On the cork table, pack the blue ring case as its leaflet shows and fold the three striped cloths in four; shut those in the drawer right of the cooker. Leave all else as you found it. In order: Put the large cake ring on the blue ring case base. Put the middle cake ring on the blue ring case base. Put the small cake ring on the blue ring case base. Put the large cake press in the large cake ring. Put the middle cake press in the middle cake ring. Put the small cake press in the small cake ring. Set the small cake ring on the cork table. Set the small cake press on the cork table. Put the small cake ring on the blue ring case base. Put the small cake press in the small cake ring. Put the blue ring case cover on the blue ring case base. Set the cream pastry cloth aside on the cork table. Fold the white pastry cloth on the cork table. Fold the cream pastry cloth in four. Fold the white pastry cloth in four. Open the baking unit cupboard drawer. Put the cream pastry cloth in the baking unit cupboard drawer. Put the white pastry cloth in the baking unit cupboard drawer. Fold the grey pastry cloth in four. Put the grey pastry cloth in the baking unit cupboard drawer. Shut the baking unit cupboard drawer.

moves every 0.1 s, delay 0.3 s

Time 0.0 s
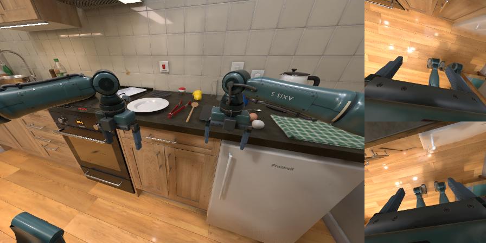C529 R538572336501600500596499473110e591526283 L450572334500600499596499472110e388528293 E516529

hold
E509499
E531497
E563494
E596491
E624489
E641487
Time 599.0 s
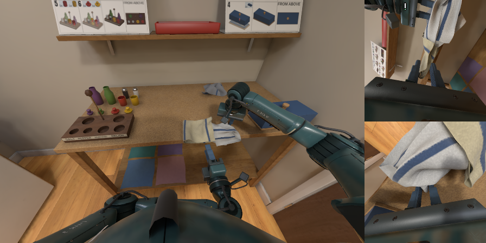C542 R558608364510597524408500538014e602568296 L529605325491500600507600500025e459603270 E494541

hold
hold
hold
R500500500500500500495
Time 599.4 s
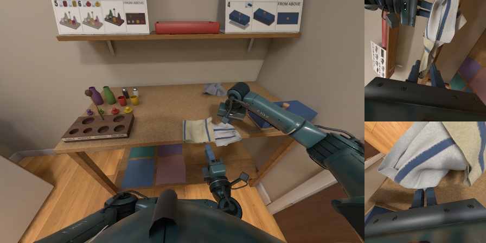C542 R558608364510597524408500538007e602568296 L529605325491500600507600500025e459603270 E494541

hold
hold
hold
hold
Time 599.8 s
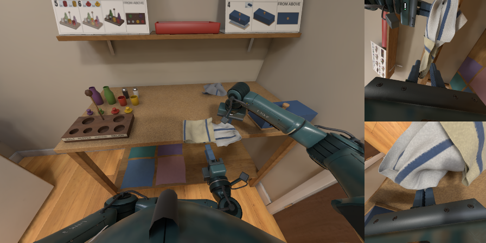C542 R558608364510597524408500538003e602568296 L529605325491500600507600500025e459603270 E494541

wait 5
R501498501
R502496502
R503495503
R503496503
R504497504500502500500
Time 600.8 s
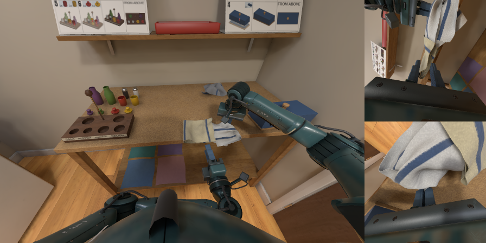C542 R558607365510597524408500538003e602568296 L529605325491500600507600500025e459603270 E494541

R504498504500505500500
R504499504500506500500
R504500504500506500500
R505500505500505500500
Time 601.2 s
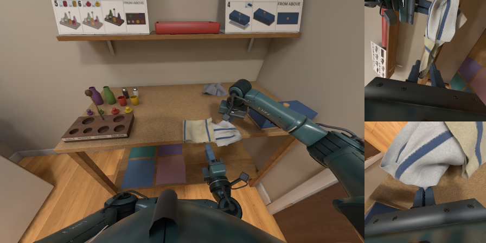C542 R560606366511597524409500541003e602567296 L529605325491500600507600500025e459603270 E494541

R504500505500505500500
R504500505501506500500
R504500504501506500500
R504500504500505500500
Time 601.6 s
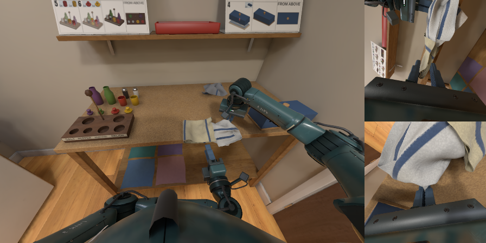C542 R561606368512597523412500547003e601567297 L529605325491500600507600500025e459603270 E494541

R504500504500505500500
R504500504500506500500
R504500504500506500500
hold
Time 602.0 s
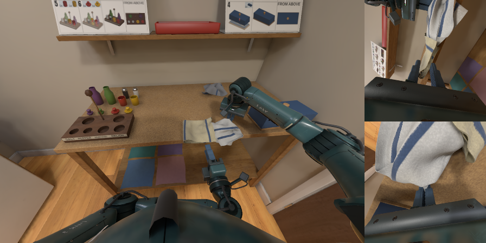C542 R563606370514597522417500555003e600567298 L529605325491500600507600500025e459603270 E494541

R501500501
R501500501
hold
hold
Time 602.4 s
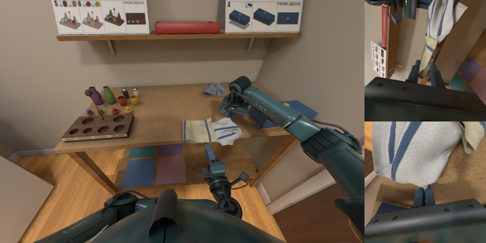C542 R564606371515597521420500559003e599567299 L529605325491500600507600500025e459603270 E494541

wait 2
R501500502500501500500
R503501504
R503501505500502500500
R503501505
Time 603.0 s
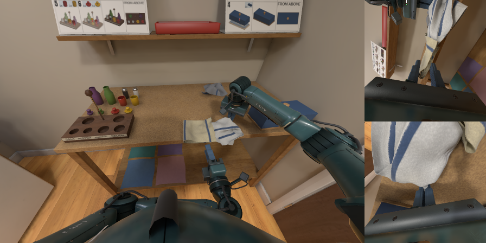C542 R564606371515597521419500559003e599567299 L529605325491500600507600500025e459603270 E494541

R503500506
R503500506500501500500
R503501505500502500500
R504501505500502500500
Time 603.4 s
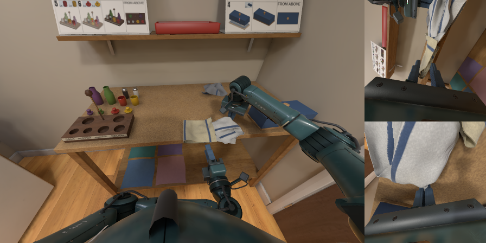C542 R566606373516597521421500561003e598566300 L529605325491500600507600500025e459603270 E494541

R503501505500502500500
R503500504
R502500503
hold
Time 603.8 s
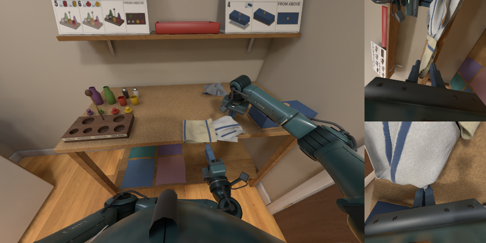C542 R567606376516597520422500563003e597566301 L529605325491500600507600500025e459603270 E494541

hold
hold
hold
hold
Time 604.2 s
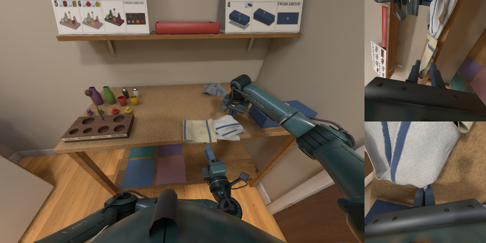C542 R568606377516597520422500563003e596566301 L529605325491500600507600500025e459603270 E494541

hold
R498501500 B500498500
R496501500 B500496500
R495501500 B500495500
R493500499 B500493500
R491499499 B500491500
R490500499500501500500 B500490500
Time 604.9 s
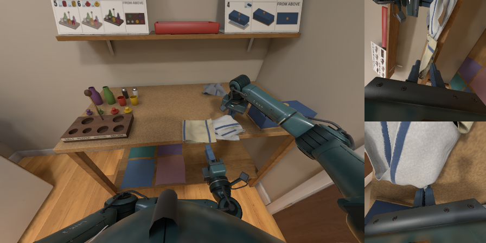C542 R567607377516597520422500563003e596566301 L529605325491500600507600500025e458603270 E494541

R489500499 B500489500
R487500499 B500488500
R487500499 B500486500
R486500499 B500485500
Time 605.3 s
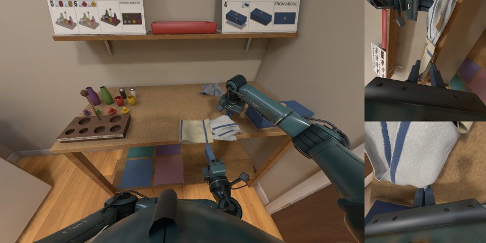C542 R562606376516597520423500564003e594566302 L529605325491500600507600500025e459603270 E494541

R485500499 B500484500
R484500499 B500484500
R484500498 B500484500
R483500498 B500484500
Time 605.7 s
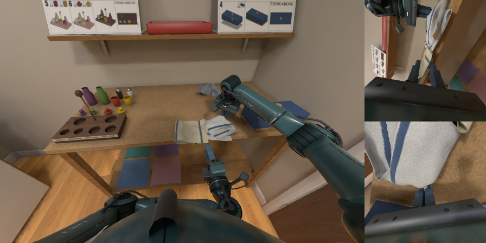C542 R557606376516597520423500564003e590566303 L529605325490500600507600500025e458603270 E494541

R483501498 B500483500
R484501499 B500483500
R484500499 B500484500
R484500499 B500485500
